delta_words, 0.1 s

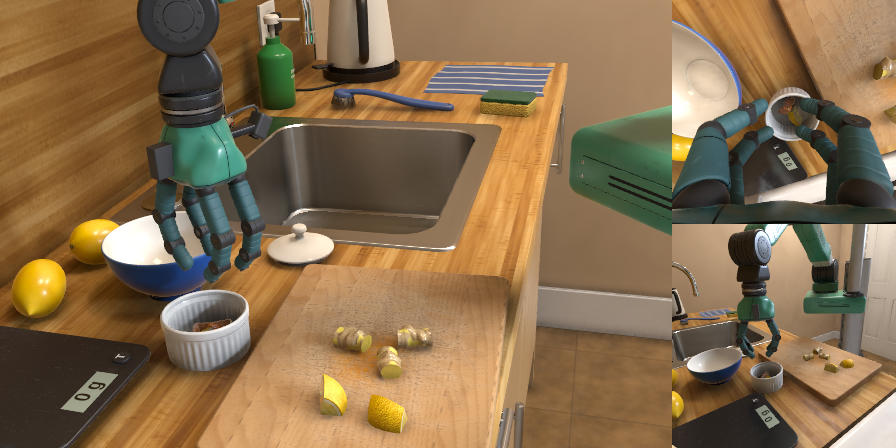R -150 366 739, -1 100 0, 72 1 -69, 34, tips 18 -25 146, 18 25 146, -18 21 146, -18 -21 146. Camera 459, -2 41 91, 100 6 0

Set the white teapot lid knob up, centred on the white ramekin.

R right 19 up 5 away 52 tipaway 0 open 1t500500500i500500500m500503501r500496501
